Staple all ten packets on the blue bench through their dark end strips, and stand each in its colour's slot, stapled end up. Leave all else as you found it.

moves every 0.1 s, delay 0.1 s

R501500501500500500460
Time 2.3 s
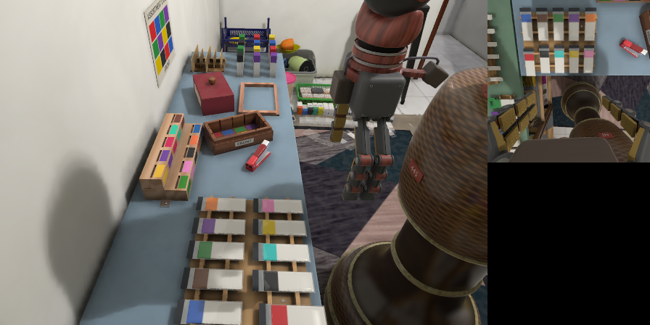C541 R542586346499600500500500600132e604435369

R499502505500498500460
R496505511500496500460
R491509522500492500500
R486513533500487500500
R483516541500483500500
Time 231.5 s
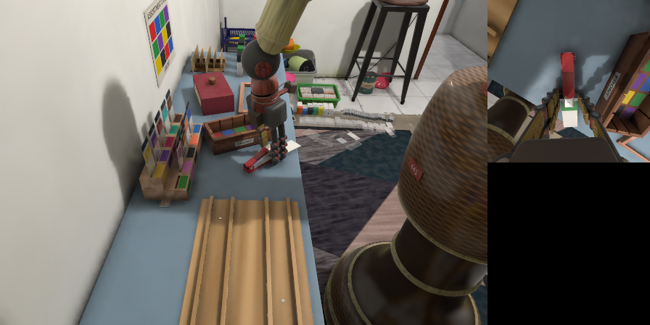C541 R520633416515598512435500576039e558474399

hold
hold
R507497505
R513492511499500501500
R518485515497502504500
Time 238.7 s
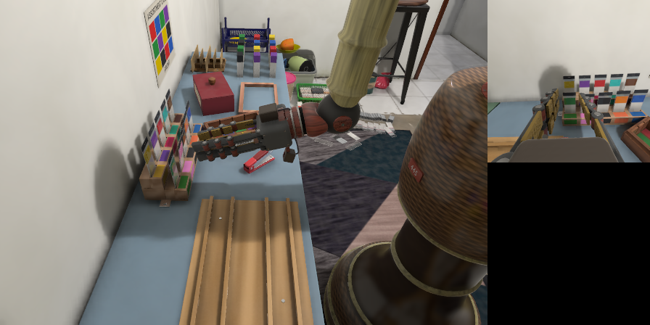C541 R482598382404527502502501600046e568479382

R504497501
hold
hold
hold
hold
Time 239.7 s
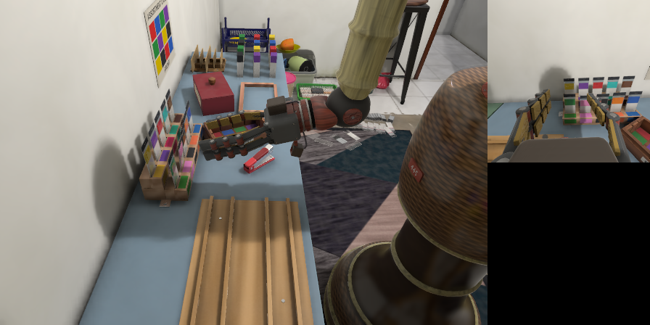C541 R484596382404526502502501600080e570476382

hold
hold
hold
hold
hold
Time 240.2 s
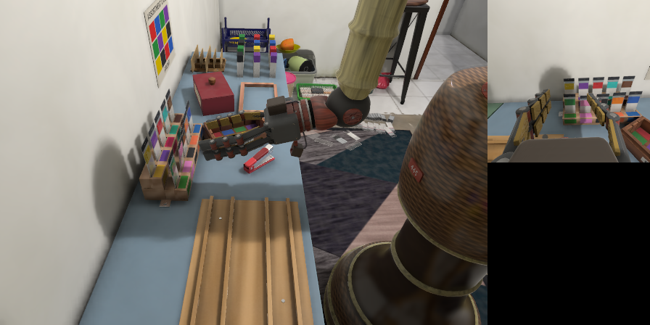C541 R484596382404526502502501600080e570476382

done
